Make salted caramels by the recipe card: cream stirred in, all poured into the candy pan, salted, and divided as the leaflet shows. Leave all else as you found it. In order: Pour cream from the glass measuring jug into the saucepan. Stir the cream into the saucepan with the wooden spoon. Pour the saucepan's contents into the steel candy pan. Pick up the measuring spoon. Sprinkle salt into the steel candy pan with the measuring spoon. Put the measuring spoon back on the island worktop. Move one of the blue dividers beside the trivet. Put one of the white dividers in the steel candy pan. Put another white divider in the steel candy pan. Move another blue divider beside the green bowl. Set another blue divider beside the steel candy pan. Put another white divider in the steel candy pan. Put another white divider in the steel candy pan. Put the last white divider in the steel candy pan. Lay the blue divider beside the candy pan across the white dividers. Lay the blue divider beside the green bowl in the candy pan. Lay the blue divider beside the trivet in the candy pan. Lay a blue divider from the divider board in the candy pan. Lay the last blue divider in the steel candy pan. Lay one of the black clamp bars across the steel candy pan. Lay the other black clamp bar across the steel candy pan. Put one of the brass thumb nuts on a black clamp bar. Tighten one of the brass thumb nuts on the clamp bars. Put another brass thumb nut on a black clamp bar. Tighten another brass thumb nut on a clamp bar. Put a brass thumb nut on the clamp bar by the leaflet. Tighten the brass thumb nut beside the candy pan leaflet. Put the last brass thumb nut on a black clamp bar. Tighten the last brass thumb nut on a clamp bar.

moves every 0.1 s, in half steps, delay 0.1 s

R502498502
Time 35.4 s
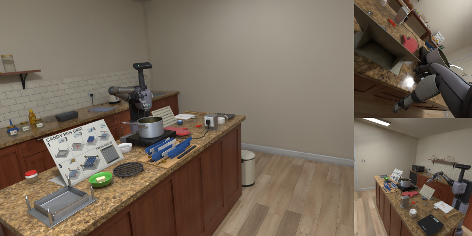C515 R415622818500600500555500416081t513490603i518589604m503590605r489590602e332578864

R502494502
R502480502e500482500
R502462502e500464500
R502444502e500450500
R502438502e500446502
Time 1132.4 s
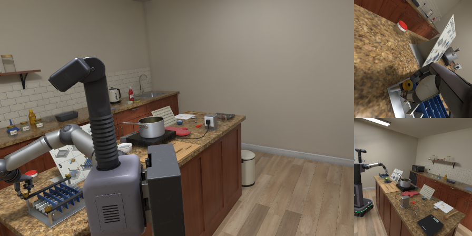C515 R316640497500600500514500599021t512516605i513562605m505537557r491535551e382573495

R502498498500488500500r501499504
R502498500500454500500
R502498500500418500500m500500501
R502498500500396500500e569506568
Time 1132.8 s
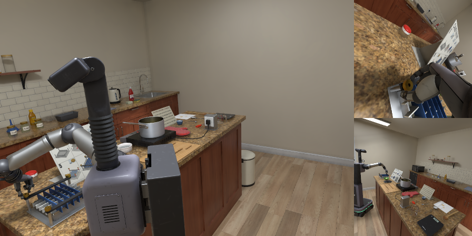C515 R315640497500600500497500600022t513515605i513563605m505537562r492534555e384573497

R502498498500388500500
R500498496500386502500
R500498496500386502500
R502498496502388502500
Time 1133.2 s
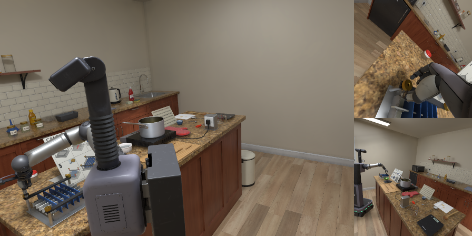C515 R315640497500600500434501575022t513515605i513563605m505536562r492534555e396575508

R500496498502388500500
R500498498500390500500
R500498498500392500500
R500498498500396502500
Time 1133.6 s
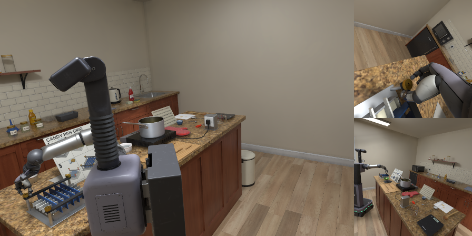C515 R316640497501600500401501515022t513515605i513563605m505536562r492534555e408581516

R500496500502398502500
R500498500502400502500
R500498498500398502500
R498498496500394502500
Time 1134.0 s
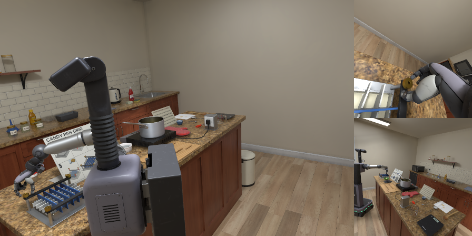C515 R316640497501600501411501454022t513515605i513563605m505536562r492534555e408583517

R499498494500390502500
R501498494500386500500e409510446
R501496494498386500500
R501498492498410502500
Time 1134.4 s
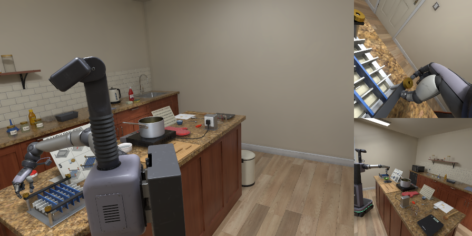C515 R315640497500600501460501408022t513515605i513563605m505536562r492534555e396583510

R501498494498448502500
hold
hold
R504496498
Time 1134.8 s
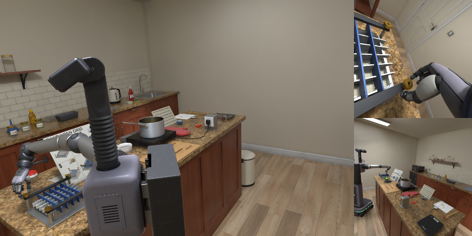C515 R315640496500600499491499400022t513515605i513563605m505536562r492534555e385586502

hold
hold
hold
Rt500503500i500498500
Rt500505500i500495500
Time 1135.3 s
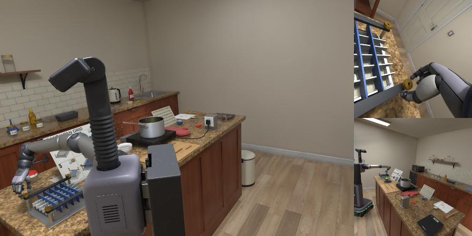C515 R315640496500600500490500400022t513515605i513563605m505536562r492534555e385585502

Rt500505500
Rt500505500i500495500
Rt500504500i500495500
Rt500505500i500495500
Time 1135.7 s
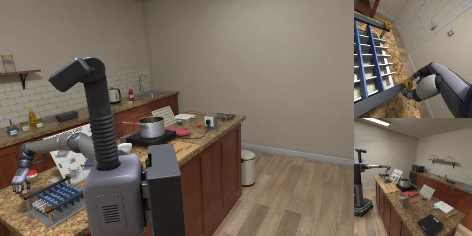C515 R315640496500600500490500400014t513521605i513558605m505536562r492534555e385585502

Rt500504500i500495500
Rt500501500i500498500
Rt500508498i501492498m500500499r500500499
Rt501515495i502485495m500500497r500500497
Rt502518494i503482493
Rm500500497
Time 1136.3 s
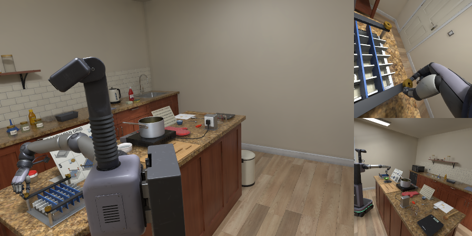C515 R315640496500600500490500400009t513524604i513555605m505537560r492534553e385585502

R502498498500502500500t502518494i503481493m500500497r500500498
R502498500502526500500r500500498
R502498500502558500500m500500497r500500498
R502498500500582500500
R502498500498590502500m500500498r500500498
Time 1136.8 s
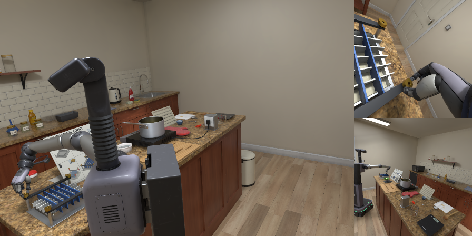C515 R315640496500600501476501403008t513525604i513554605m505537556r492534550e389584505

R502498500498592502500
R502498498500594502500m500501498r500501498e572504540
R502498498500594502500
R500498498500594502500
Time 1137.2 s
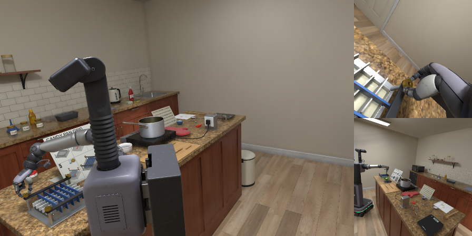C515 R315640497500600501428501431008t513525604i513554605m505537554r492534548e403583514

R500498498498592502500
R500498498498592502500r499501499e521500508
R500498498498592502500
R500498498500594500500
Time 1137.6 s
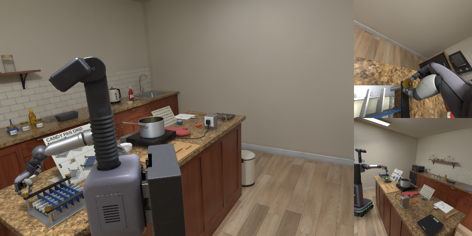C515 R316640497500600500402500482009t513525604i513554605m505538553r492535547e410583517

R500498498500594500500
R500498498500594500500
R500498498500594502500
R500498500500594502500
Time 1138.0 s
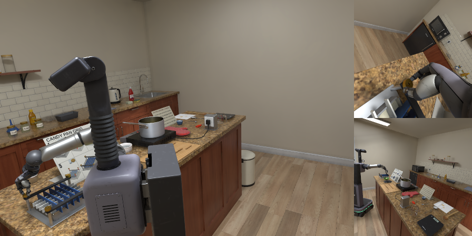C515 R316640497501600500408501538009t513525604i513554605m505538553r491536547e406579515

R500498500500594502500
R500498500500592500500e437476451
R500498498500592500500
R500498498500592500500
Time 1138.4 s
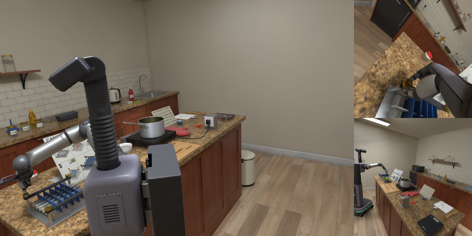C515 R316640497500600500444500583009t513524604i513553605m505538553r491536547e395572507

R500496498500594500500
R500498498500590500500e442506444
R500498498500566500500
R502498498500536500500
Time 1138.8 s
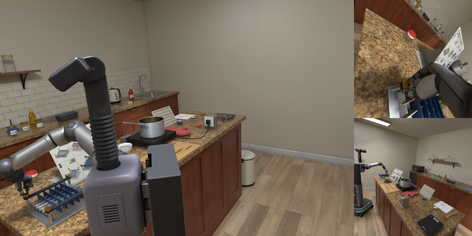C515 R316640497500600500498500600009t512524604i513553605m505538553r491536547e384571497

hold
hold
hold
Ri503484494
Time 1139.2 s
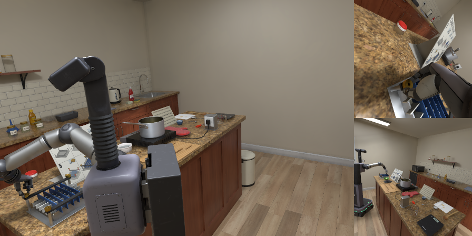C515 R316640496500600500514500599009t512524604i513553605m505538553r491536547e382572494

Rt501509498i501492498
Rt500499500i500501500
Rt500498500i500501500
Rt500497500i500502500
Rt500497500i500503500
Rt501493500i500507500m500499503r500499502
Rt501495500m500499506r500498505
Rm500499506r501498505
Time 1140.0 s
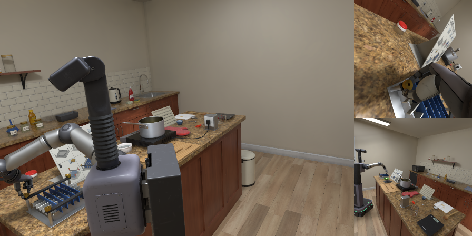C515 R316640497500600500514500599017t511519605i513559605m505537554r491536547e382572494

Ri500502500m500500505r500499505
Rm500500504r500500504
R500498498500476500500
R500498500500438500500
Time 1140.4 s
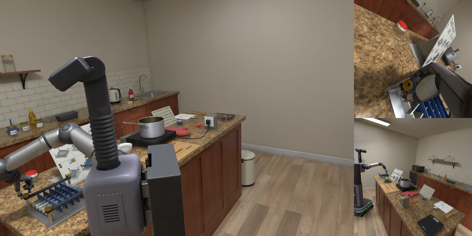C515 R316640497500600500514500599022t512516605i513563605m505536561r491534554e382572494

R502496500500406500500e560498561
R504496498500390500500
R504498496500386502500
R502498496500386502500
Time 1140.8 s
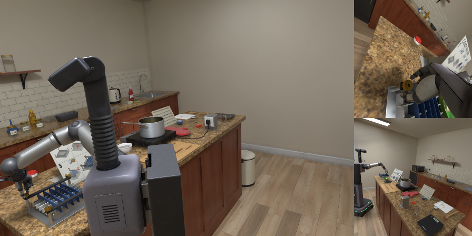C515 R315640497500600500466500594022t512515605i513563605m505536562r491534555e390571503

R500498496500388502500
R500498496502388500500e571546550
R500500498502388500500
R500498498502390500500
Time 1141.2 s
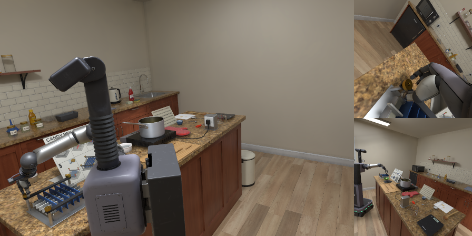C515 R316640496500600500413501549022t512515605i513563605m505536562r491534555e404577513

R500498500500394502500
R500498500500398502500
R500498500500400502500
R500498500502400502500
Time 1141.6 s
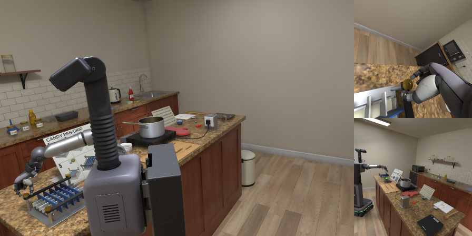C515 R316640496501600500401501485022t512515605i513563605m505536562r491534555e410582517

R500496498500396502500
R500496496500392500500
R499496494500388500500
R499498494500386502500
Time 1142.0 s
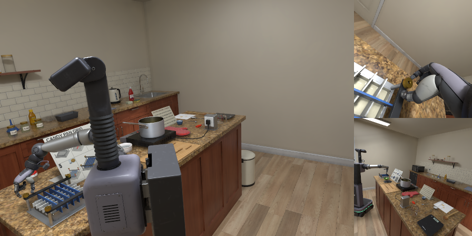C515 R316640497501600501429501429022t512515605i513563605m505536562r491534555e403582514

R501498492498392502500
R501498492498426502500
hold
R504498498500488500500
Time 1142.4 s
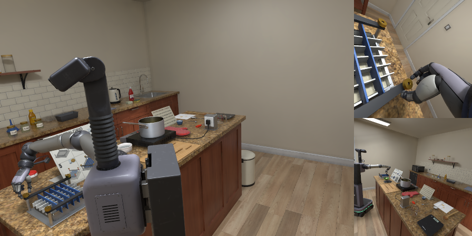C515 R315640496500600500485500401022t512515605i513563605m505536562r491534555e387584503

R504496500
hold
hold
hold
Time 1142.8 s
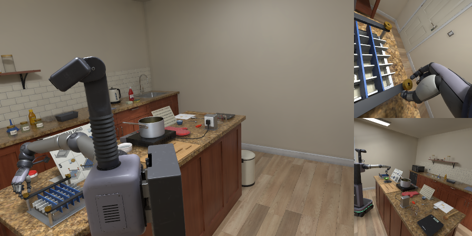C515 R315640496500600499491499400022t512515605i513563605m505536562r491534555e385585501

Rt501506500i500495500
hold
Ri500495500
Rt500504500i500495500
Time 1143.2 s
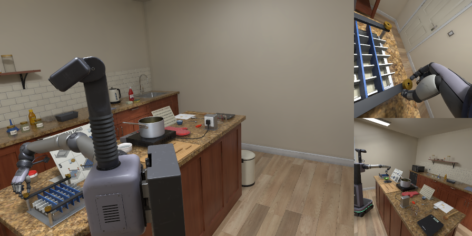C515 R315640496500600500491500400016t513519605i513560605m506536562r491534555e385585501

Rt500504500i500495500
Rt500504500i500495500
Rt500501500i500498500
Rt500508498i501491498m500500499r500500499
Rt501515495i502485495m500500497r500500497
Rt501518494i503482493
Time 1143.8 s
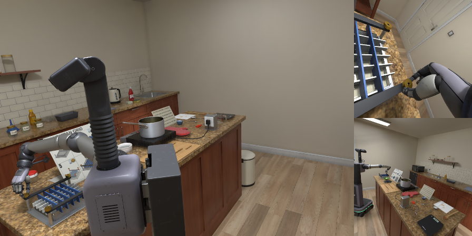C515 R315640496500600500491500400009t513524605i513555606m506536561r491534554e385585501

Rm500500497
Rt502519494i503481493m500500497r500500498
R502498498502510500500r500500498
R502498500502540500500m500500497r500500498e542498539
R502498500500568500500
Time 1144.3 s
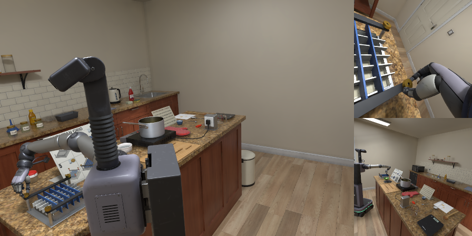C515 R315640496500600500487500401008t513524604i513554605m506536557r491534551e385584502

R502498500500586502500m500500497r500501498
R502498500500592502500
R502498500500594502500
R502498498498594502500t502518494m500501499r500501498
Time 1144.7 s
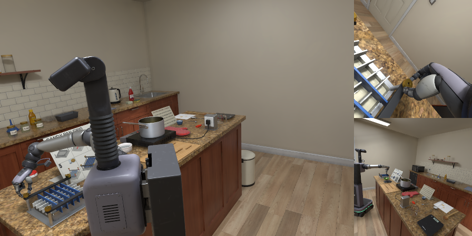C515 R315640496500600501439501421008t513525604i513554605m506537554r491535549e398583511

R500498498498592502500
R500498498498592502500
R500498498498592500500
R500498498500592500500
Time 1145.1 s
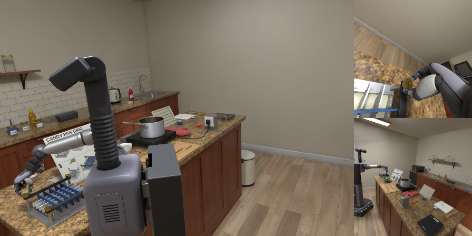C515 R315640497500600500406500467009t513525604i513554605m506537553r491536547e408582516

R500498498500594500500
R500498498500594502500e485480490
R500498500500594502500
R500498500500594502500
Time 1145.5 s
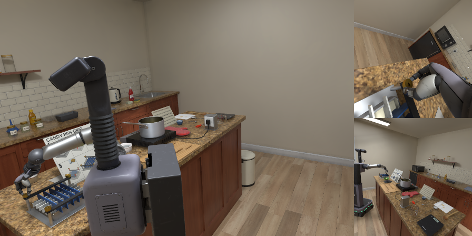C515 R316640497501600500403501523009t512525604i513554605m506537553r491536547e408579516

R500498500500594502500
R500498500500594500500
R500498500500594500500
R500498498500594500500e433478445
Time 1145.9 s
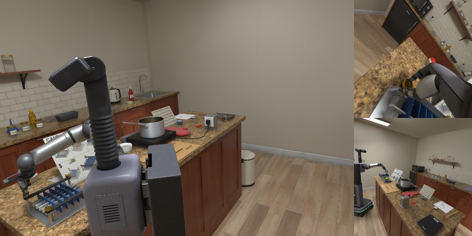C515 R316640497500600500432500573009t513524605i513553605m506537553r491536547e400573510

R500498498500592500500
R500498498500592500500
R500498500500592500500
R500498498500584500500e449512450
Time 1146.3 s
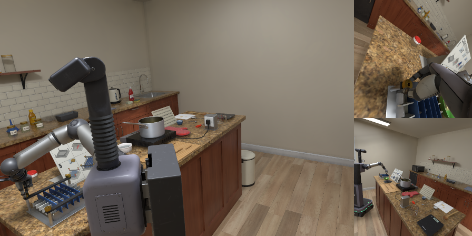C515 R316640497500600500482500598009t512523605i513553605m506537553r491536547e388569500

R500498498500554500500
R500498498500526500500
hold
hold
